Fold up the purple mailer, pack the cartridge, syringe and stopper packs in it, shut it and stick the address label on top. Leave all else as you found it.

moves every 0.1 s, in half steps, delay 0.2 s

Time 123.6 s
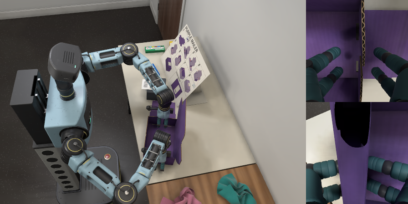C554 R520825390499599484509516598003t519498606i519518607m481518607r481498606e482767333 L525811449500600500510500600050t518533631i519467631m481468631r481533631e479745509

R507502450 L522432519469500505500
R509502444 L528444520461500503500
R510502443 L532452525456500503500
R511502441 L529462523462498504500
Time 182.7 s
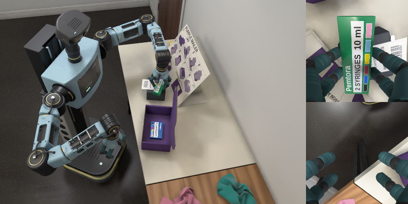C554 R466787393499600500553500584060t519462620i519538620m481538620r481462620e400754361 L521793492499600501403499525039t519527630i519472631m481472631r481527631e504744563

L487504344499478497500
L487504344
L486510351496496498500e490498353
L485522362
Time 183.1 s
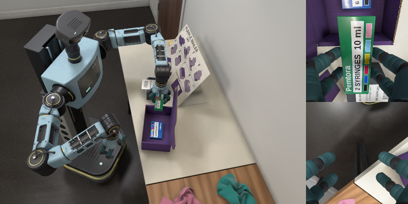C554 R466787393499600500553500584060t519462620i519538620m481538620r481462620e400754361 L520794470499600502400499508039t519527630i519472631m481472631r481527631e508744544

L489538386
L490556415
L495572446
L497580474
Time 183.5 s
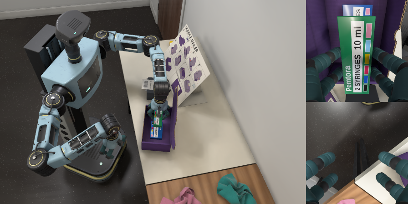C554 R466787393500600500554500584060t519462620i519538620m481538620r481462620e400754361 L518797446499600501400499507039t519527630i519472631m481472631r481527631e506744521

L498576490
L498564499
L497546501
L499528502
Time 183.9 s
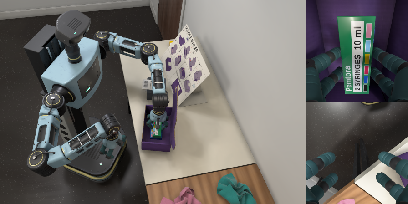C554 R466787393500600500553500585060t519462620i519538620m481538620r481462620e400754361 L517809439499600501400499506039t519527630i519472631m481472631r481527631e504751515

L499516502
hold
hold
hold
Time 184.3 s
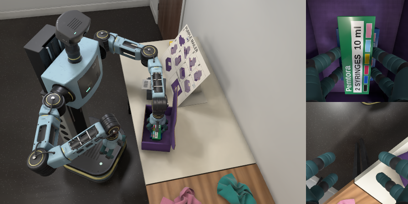C554 R466787393500600500553500584060t519462620i519538620m481538620r481462620e400754361 L517815439500600500400500507039t519527630i519472631m481472631r481527631e504754514

L499500502
hold
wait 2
Lt500489498i500520494m500520494r500481495
Lt500495499i500509498m500509498r500492498
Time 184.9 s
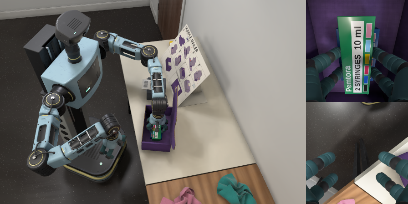C554 R466787393500600500553500585060t519462620i519538620m481538620r481462620e400754361 L517815439500600500400500507039t519527630i519472631m481472631r481527631e504754514

Lt500501500i500499500m500499500r500501500
Lt500503500i500497500m500497500r500503500
Lt500504500i500495500m500495500r500504500
Lt500514500i500486500m500486500r500514500
Lt500517500i500483500m500483500r500517500
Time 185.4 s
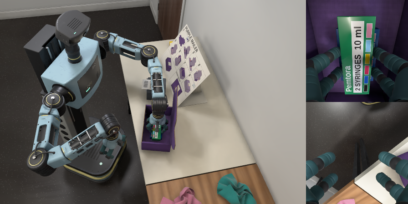C554 R466787393500600500553500584060t519462620i519538620m481538620r481462620e400754361 L517815439500600500400500507045t519530631i519469631m481470631r481530631e504754514

Lt500513500i500488500m500487500r500513500
L498500504m500494500
Lt500501500i500499500r500502500
hold
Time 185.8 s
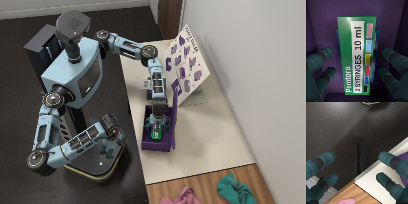C554 R466787393500600500553500584060t519462620i519538620m481538620r481462620e400754361 L517815439500600500400500507075t519546631i519455631m481455631r481545631e504754514

L501496503
L499488502
L499468502
L498444504
L499422515
